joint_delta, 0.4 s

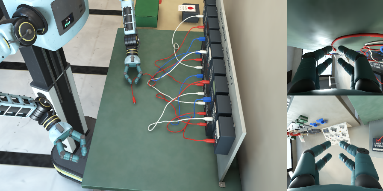R joints 22 99 -90 136 -45 -70 45, 353 -421 226, 87 -32 -37, 35 94 0, 18, tips 19 -17 131, 19 17 131, -19 17 131, -19 -17 131. L joints 12 61 -78 99 15 14 -76, 303 137 33, 37 -76 -53, 90 44 0, 13, tips 19 15 131, 19 -14 131, -19 -14 131, -19 14 131. Torso joints 899. Base. Camera 749 -775 1112, -25 59 -76, 92 39 0

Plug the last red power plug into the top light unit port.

R500500500500500500500501i500500500m500499500r500500500 L480527544586519434495499t500500500i500500500m500500500r500501500
